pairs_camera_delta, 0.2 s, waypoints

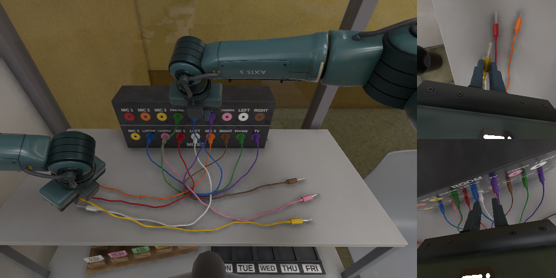R -21 -63 540, 5 34 94, 100 5 -7, 23. L -312 135 481, -44 53 73, 42 -60 68, 12. Base. Head 0 41. Camera 1282, 0 -75 -66

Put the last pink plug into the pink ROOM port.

R: position x=+80 y=+33 z=-38 rotation rx=-0.2 ry=+13.1 rz=+11.7 | L: position x=+30 y=-48 z=+24 rotation rx=-0.1 ry=+13.2 rz=+11.6 grip=-12 | base forward=+0 left=+0 turn_left=+0.0 | head pan=-0.3 tilt=-0.6
